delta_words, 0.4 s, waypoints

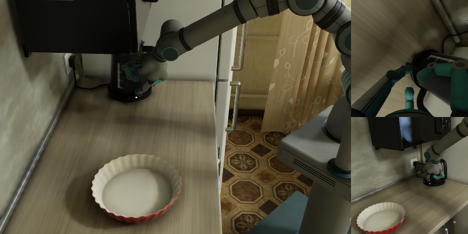R -135 788 1288, -45 87 18, -9 -24 97, 19, tips 0 0 179, 25 15 132, -25 14 132. Camera 864, 0 58 82, 100 -1 0

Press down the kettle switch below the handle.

R right 18 up 51 near 57 tipaway 0 close 1t500500500i500500500m500500500
